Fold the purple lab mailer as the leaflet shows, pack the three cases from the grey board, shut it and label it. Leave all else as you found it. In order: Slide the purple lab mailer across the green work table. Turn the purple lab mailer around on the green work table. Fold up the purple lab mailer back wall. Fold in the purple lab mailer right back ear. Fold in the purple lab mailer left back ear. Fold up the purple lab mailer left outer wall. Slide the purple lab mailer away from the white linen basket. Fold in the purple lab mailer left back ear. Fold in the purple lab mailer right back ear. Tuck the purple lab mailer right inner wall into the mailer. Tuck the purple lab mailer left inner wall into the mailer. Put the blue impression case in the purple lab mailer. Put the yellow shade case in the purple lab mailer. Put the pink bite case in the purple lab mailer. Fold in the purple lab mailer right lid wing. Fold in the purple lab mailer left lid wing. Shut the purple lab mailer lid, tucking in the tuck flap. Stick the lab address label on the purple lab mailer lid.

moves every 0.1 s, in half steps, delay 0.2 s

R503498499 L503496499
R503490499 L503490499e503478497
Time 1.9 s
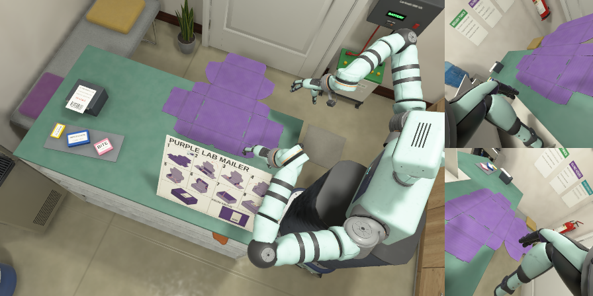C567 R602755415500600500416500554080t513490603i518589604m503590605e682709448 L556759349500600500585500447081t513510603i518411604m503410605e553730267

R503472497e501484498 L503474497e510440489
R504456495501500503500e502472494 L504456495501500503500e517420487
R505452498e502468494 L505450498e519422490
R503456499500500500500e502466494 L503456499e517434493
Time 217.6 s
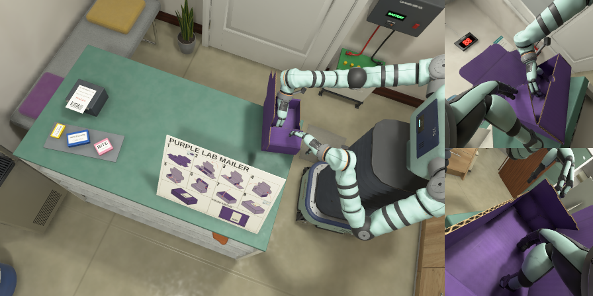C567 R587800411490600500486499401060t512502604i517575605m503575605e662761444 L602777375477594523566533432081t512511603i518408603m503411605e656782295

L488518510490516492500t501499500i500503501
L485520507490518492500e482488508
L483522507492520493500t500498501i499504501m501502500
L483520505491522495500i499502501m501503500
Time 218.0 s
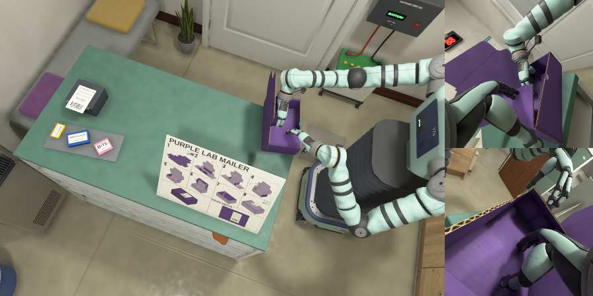C567 R587800411490600500486499401060t512502604i517575605m503575605e662761444 L599781377485597519559525423081t513510603i519412604m503411605e652779296

L484520503489522494500t500496501i499503501
L482520502489522494500m500504500
L483518500491522495500i500501500
L490510498494514498500m499504500
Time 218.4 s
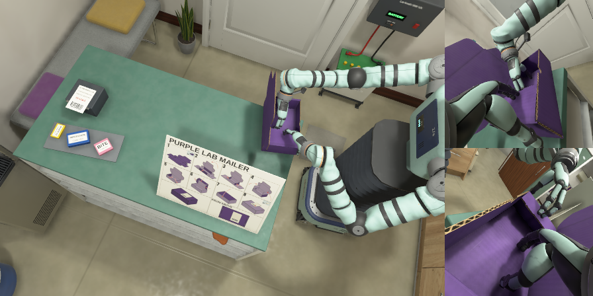C567 R587800411490600500486499401060t512502604i517575605m503575605e662761444 L596786378492599515546517413081t513507604i518415605m504413605e648775297

L494504500496506499500t500497500i500502500m499504500
L490508498494510498500t500496501m500502501
L485514499492518497500t500489501i500507501m500504500
L487512500494514498500t500499500i500501500m500502500
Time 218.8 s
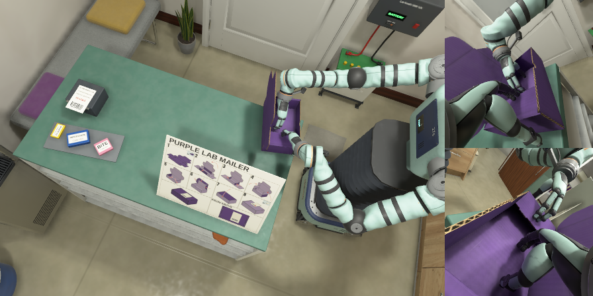C567 R587800411490600500486499401060t512502604i517575605m503575605e662761444 L594788377495599511536512408075t513504604i518417605m504416605e645773298

hold
hold
Lm499501501
Lm499502501
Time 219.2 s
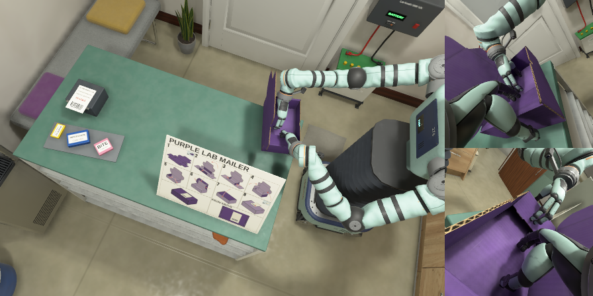C567 R587800411490600500486499401060t512502604i517575605m503575605e662761444 L593790377497600509529509405072t513502605i518419605m504417605e644772299

hold
Lt500497500i500502500m499501500
L492506497496508499500t500496500m500502500
L487510495494518498500t500493501i500504501m500503500
L486510497494520498500
L486510497496520499500t500494500i500504500m500504500
